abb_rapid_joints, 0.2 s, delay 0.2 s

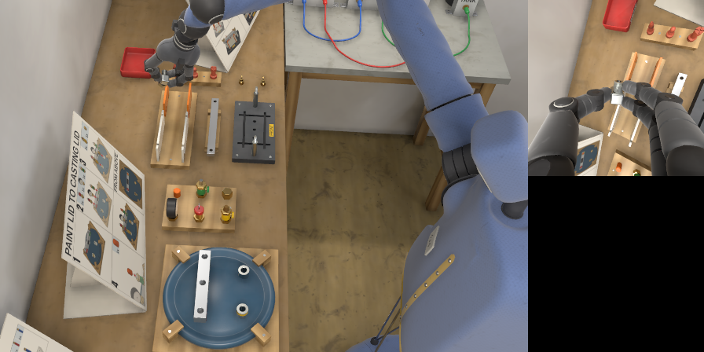R joints 134 42 -132 94 -70 6 -66, 900 -439 195, 38 -19 -90, -87 -40 -28, 14, tips 0 -18 176, 15 19 177, -15 20 178. Torso joints 499. Base. Camera 467 826 1389, 6 -63 -77, -98 -19 7
MoveAbsJ [134.5,42.4,-132.0,94.4,-70.1,6.3,-66.1], vmax, fine, tool0;
g_MoveTo 14.1;
Set_thumb [0.0,-17.5,175.6];
Set_index [15.2,18.6,177.4];
Set_middle [-15.2,19.5,177.9];
Set_torso [499.3];
Set_base [0.0,0.0,0.0];

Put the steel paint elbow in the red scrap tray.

MoveAbsJ [129.6,38.9,-134.4,77.7,-70.9,6.5,-90.7], vmax, fine, tool0;
g_MoveTo 0.0;
Set_thumb [0.0,8.6,162.6];
Set_index [15.2,-2.4,168.1];
Set_middle [-15.2,-4.0,168.1];
Set_torso [498.5];
Set_base [0.1,-0.1,0.0];
